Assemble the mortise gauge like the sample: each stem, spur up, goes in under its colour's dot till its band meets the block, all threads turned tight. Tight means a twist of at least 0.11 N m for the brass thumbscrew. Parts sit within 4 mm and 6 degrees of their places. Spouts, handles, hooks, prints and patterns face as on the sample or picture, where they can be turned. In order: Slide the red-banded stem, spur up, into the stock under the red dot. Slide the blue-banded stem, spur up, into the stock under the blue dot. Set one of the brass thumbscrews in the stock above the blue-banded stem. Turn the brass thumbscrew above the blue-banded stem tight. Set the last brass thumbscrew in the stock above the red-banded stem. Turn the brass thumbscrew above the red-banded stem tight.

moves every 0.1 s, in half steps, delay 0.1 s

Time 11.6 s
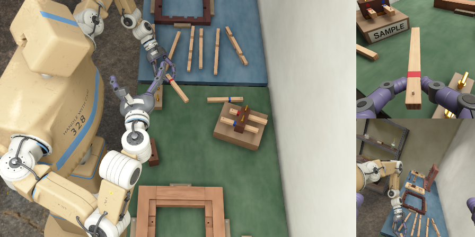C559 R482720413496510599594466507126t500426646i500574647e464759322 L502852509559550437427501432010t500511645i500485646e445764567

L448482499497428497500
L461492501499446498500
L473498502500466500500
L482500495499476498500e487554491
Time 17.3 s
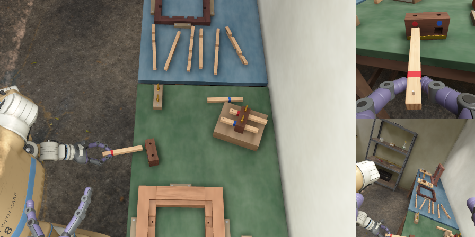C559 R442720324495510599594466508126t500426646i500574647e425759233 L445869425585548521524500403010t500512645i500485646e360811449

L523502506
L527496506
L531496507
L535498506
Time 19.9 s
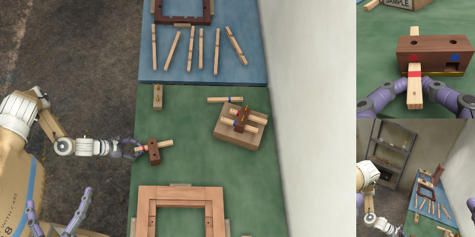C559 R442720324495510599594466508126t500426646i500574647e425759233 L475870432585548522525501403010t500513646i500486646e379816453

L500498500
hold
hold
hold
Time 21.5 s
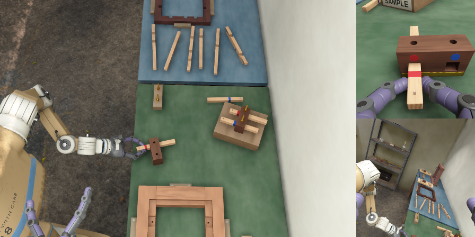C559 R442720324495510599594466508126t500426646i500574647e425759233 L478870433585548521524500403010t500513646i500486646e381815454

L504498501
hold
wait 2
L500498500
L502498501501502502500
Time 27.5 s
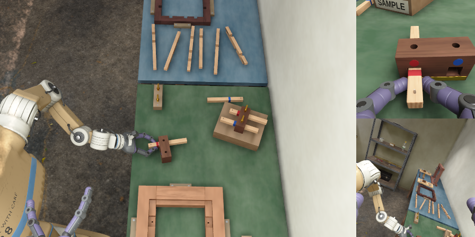C559 R442720324495510599594466508126t500426646i500574647e425759233 L489870437585550518520501402012t500514646i500485646e389813457

hold
Lt500494498i500510497
Lt500499500i500501500
Lt500502500i500498500
L498494499t500504500i500496500
L495484497t500511499i500490499
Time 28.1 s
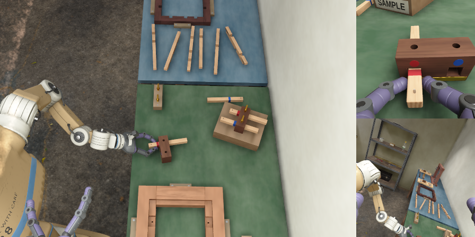C559 R442720324495510599594466508126t500426646i500574647e425759233 L489870437585550517520501402017t500516646i500483647e389813457

L492474500504502501500t500513500i500488500
L486458510519512507500t500509500i500492500e511460536
L483446520536524514500
L478448532558542526500
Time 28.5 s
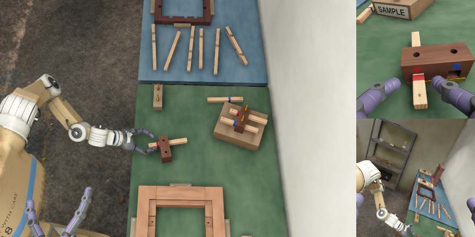C559 R442720324495510599594466508126t500426646i500574647e425759233 L487864438584552517514510401039t500528646i500473646e389809461

L475458541575554534500
L473466548582564536500
L473472548582568536500
L473476548580572536500
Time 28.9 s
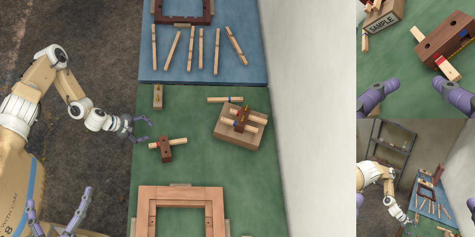C559 R442720324495510599594466508126t500426646i500574647e425759233 L482856447577562515469557424039t500528646i500473646e399783475

L471480549578576537500e606346478
L471482550576578538500
L473482554574580536500
L470484553569584535500
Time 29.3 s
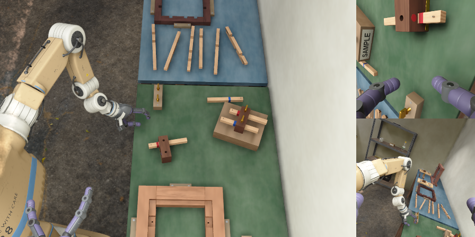C559 R443720324495510599594466508126t500426646i500574647e425759233 L477853457567573512427568492039t500529646i500473646e419752473

L470486553567588534500e551434453
L472486552562590533500e548450452
L473488550560592532500e543464456
L473488550555594529500e533478465
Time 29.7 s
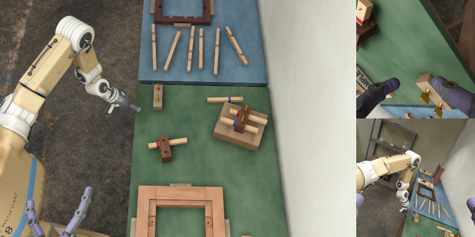C559 R442720324495510599594466508126t500426646i500574647e425759233 L471851469555583510434536566039t500529646i500473646e429737463

L475490547549590529500e532486467
L482494530531558520500e523494478
Le512500490
hold
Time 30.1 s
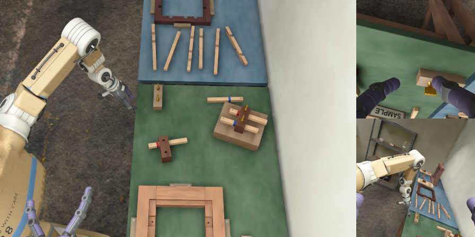C559 R442720324495510599594466508126t500426646i500574647e425759233 L467851477545589509475503597039t500529646i500473646e435734457

hold
L498496499500500500500
hold
L492494509510522505500
L483494528526562517500e498498501
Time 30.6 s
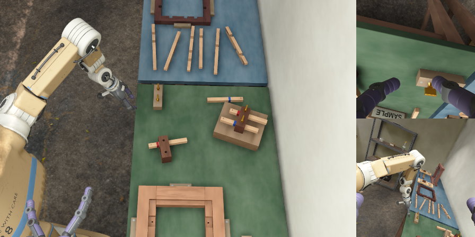C559 R442720324495510599594466508126t500426646i500574647e425759233 L467850477544589508480501598039t500529646i500473646e436734457

L476492545537592524500e495498504
L473494550537602526500e495502506
L472494552535606527500e501508504
L471496550531608528500e502514506
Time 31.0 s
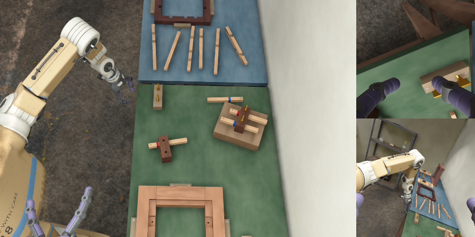C559 R442720324495510599594466508126t500426646i500574647e425759233 L462850488532595505550479584039t500529646i500473646e435734458

L473498548526608525500e500518508
L473498550524610524500e501524510
L472500552520614523500e498528513
L471502550515614523500e489530520
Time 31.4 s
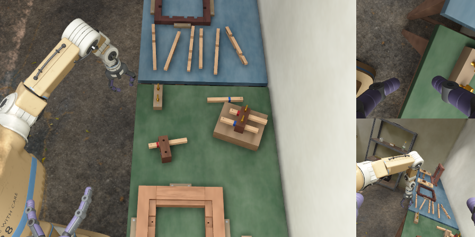C559 R442720324495510599594466508126t500426646i500574647e425759233 L456851498517599502597483518039t500529646i500473646e434738460

L473504548511610522500e484532524
L474508545508606519500e483538526
L478510538503592516500e484540524
L485508527502566512500e489534518
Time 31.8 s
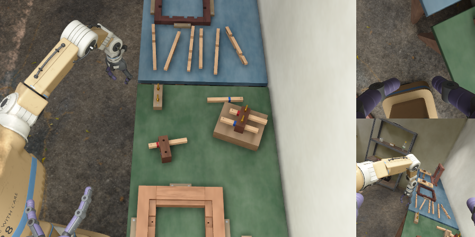C559 R442720324495510599594466508126t500426646i500574647e425759233 L451853507505600500588496452039t500529646i500473646e431743464

L490504516502538506500e492518509
L495500504502516501500
hold
L497496497500500500500
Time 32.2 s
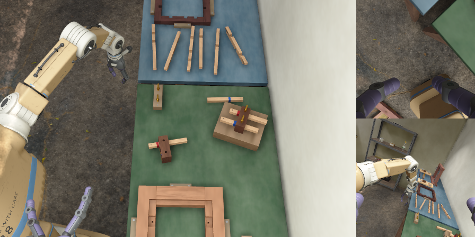C559 R442720324495510599594466508126t500426646i500574647e425759233 L450854510500600500574500433039t500529646i500473646e429747466

hold
hold
L498496499 B500501498
B499506493
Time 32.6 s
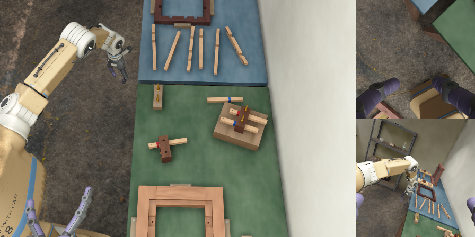C559 R442720324495510599594466508126t500426646i500574647e425759233 L450854510500600500574500433039t500529646i500473646e430747466

B497513486
B495519479
B494526472
B493532465
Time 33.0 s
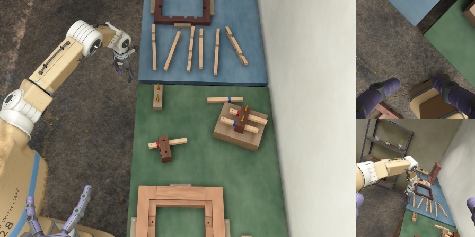C559 R441720326500510600594466503126t500426646i500574647e421759236 L458854512500600500571500429039t500529646i500473646e434748469

B492537459
B491541454
B490547448
B489551444
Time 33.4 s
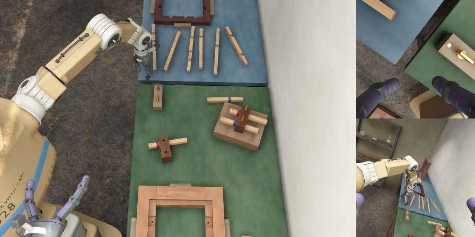C559 R440720336514510598593466490126t500426646i500574647e405759250 L483854517500600500560500420039t500529646i500473646e454748478

B489554441
B489555439
B489558436
B489557437
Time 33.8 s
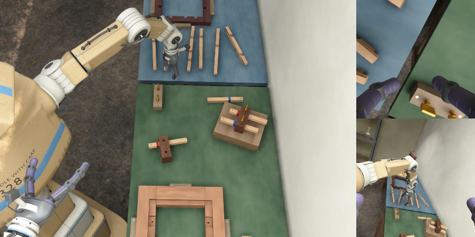C559 R439720348532510594590466473126t500426646i500574647e390759269 L514854518500600500545500411039t500529646i500473646e479748485

B488558436
B488556438
B489554441
B490552443
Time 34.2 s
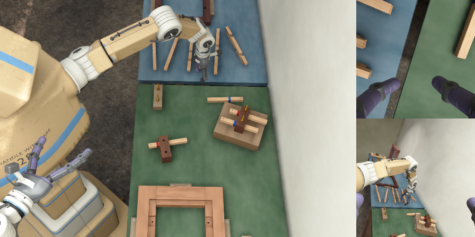C559 R440720358547510588584466459126t500426646i500574647e380759285 L542854514500600500530500404039t500529646i500473646e498747487

B491547448
B491544452
B491539457
B492534462
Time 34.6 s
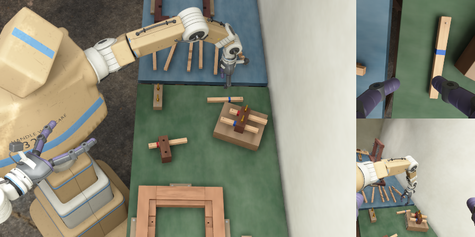C559 R444720367560510579577466446126t500426646i500574647e371759309 L569854505500600500513500401039t500529646i500473646e525747485

B494526470
B495521477
B497514485
B499507492
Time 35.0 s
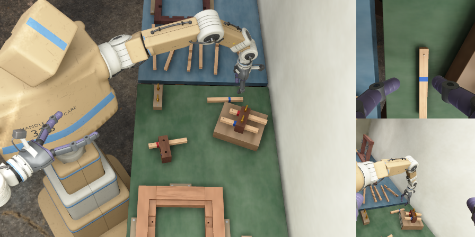C559 R445720372566510575573466440126t500426646i500574647e369759319 L581854501500600500506500400039t500529646i500473646e535747483

hold
hold
hold
hold
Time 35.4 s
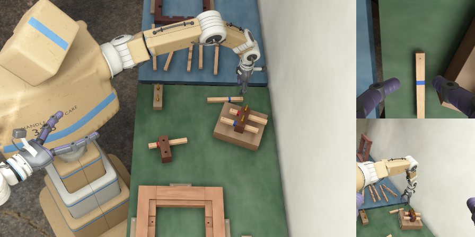C559 R445720372566510574572466440126t500426646i500574647e369759319 L581854500500600500506500400039t500529646i500473646e536747483

hold
hold
hold
hold
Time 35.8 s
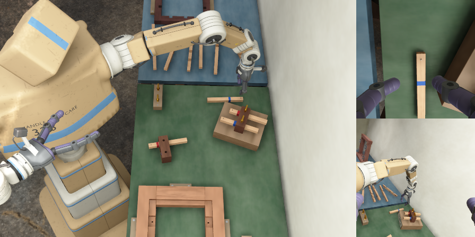C559 R446720372566510574572466440126t500426646i500574647e369759319 L581854500500600500506500400039t500529646i500473646e536747483

R496500501 L496498501
R496510501e505512503 L496508501e499514504
R496526501e507530502 L496524501e498528507
R496538501e509542502 L496536501e498542507
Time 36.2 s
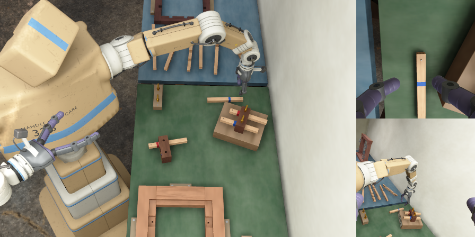C559 R446722372566510574572466440126t500426646i500574647e370760319 L581856500500600500506500400039t500529646i500473646e536748483

R496540501e507544502 L498540501e499544504
R496532501e506536500 L498530499e499536504
R494516502e506518498 L496514501
hold
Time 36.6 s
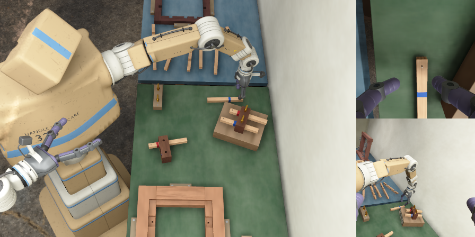C559 R446730372566510574572466440126t500426646i500574647e371769319 L581864500500600500506500400039t500529646i500473646e535756485

hold
hold
hold
L496506493t500497500i500502500
L492516488500502500500i500505499
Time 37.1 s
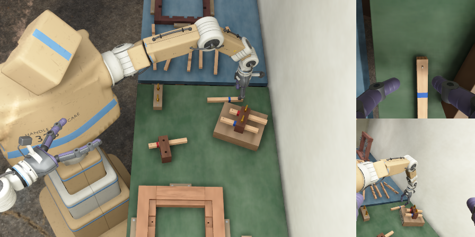C559 R445730372566510574572466440126t500426646i500574647e371770320 L581864500500600500506500400039t500528646i500473646e535757485

L492528488i500502500
L493534490t500496499i500507499
L496528495t500500501i500499500e502528508
L496518499t500501500e500520508
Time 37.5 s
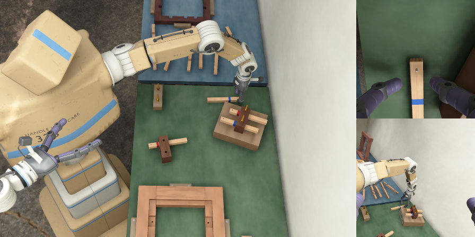C559 R446730372566510574572466440126t500426646i500574647e371769320 L580871497500600500505500400030t500524645i500478646e536762485

L496508501i500497501e499512504
hold
hold
hold
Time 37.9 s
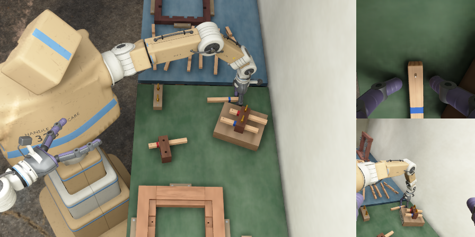C559 R445730372566510574572466440126t500426646i500574647e371770320 L580873497500600500505500400034t500526646i500475646e536763485

hold
Le497504511
Le494506523
Le493508525
Le494512523
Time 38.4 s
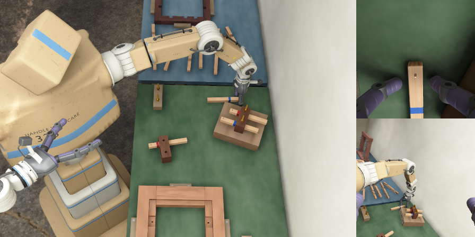C559 R445730372566510574572466440126t500426646i500574647e371769320 L581873497500600500505500400034t500526646i500475646e535764489

L498498499e494514521
Lt500496500i500504500e495516518
L496496499
Lt500496500i500505500
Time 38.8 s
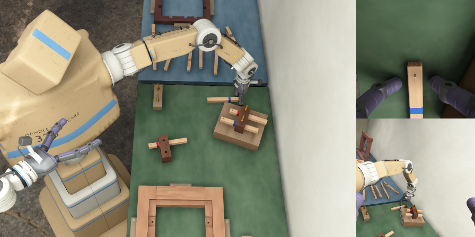C559 R445730372566510574572466440126t500426646i500574647e371770320 L581873497500600500505500400033t500525646i500475646e534766492

L496496499t500496500i500504500
Lt500496500i500504500
Lt500496500i500504500
Lt500496500i500504500
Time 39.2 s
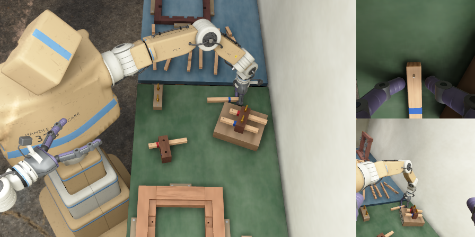C559 R446730372566510574572466440126t500426646i500574647e371770320 L581873497500600500505500400022t500519646i500480646e534766493

Lt500496500i500504500
Lt500496500i500504500
Lt500496500i500499500
Lt500496499i500507498
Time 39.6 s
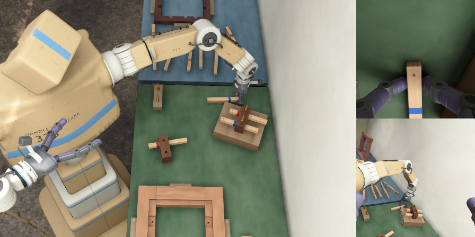C559 R445730372566510574572466440126t500426646i500574647e371770320 L581873497500600500505500400015t500515646i500483647e534766493

Lt500484492i500526488
Lt500473484i500541474
Lt500470481i500544469
L494490502t500470481i500544469
L494482500
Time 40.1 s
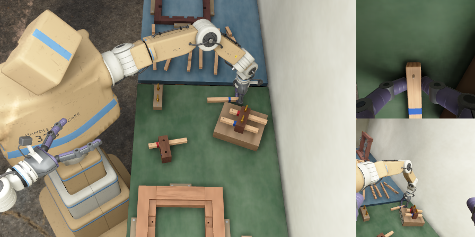C559 R446730372566510574572466440126t500426646i500574647e371770320 L581873497500600500505500400010t500512645i500485645e534766493

L492466500498500501500
L484448503495496504500
L468434505486490510500e485452519
L443426511475480520500e476446530
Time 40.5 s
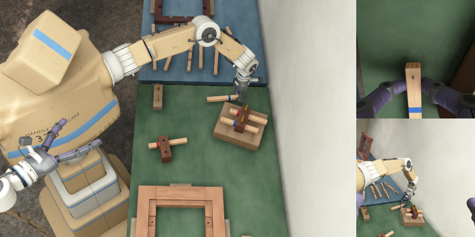C559 R446730372566510574572466440126t500426646i500574647e371770320 L579866497498600497507497400010t500511644i500485646e532759497

L421420515467470529500
L405420516460464535500
L402428500460458535500
L410444471471450534500
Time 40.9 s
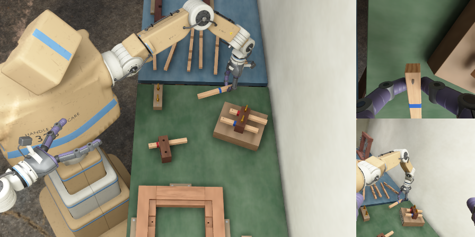C559 R445730372566510574572466440126t500426646i500574647e371770320 L563850499482594471531477408010t500511644i500485645e522749508

L422458436484444530500
L438474404500440527500
L444484383510436526500
L448488376512434526500
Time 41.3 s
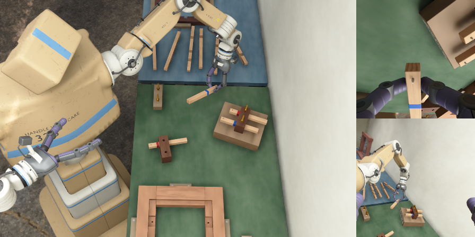C559 R445730372566510574572466440126t500426646i500574647e371770320 L548843484481587456570480431010t500511644i500485645e512744517

L450488375511434524500
L450488377513434523500
L451488379513434523500
L449488373513432523500
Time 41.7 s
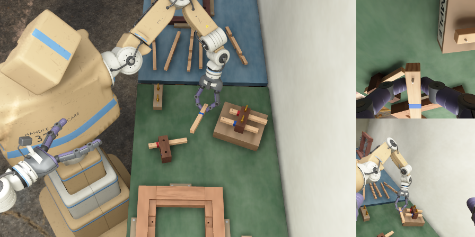C559 R445730372566510574572466440126t500426646i500574647e371769320 L539842461486589456593497464010t500511644i500485646e510746520

L448488378511434524500
L446490378511436524500
L441496380513436521500
L431504389513442517500
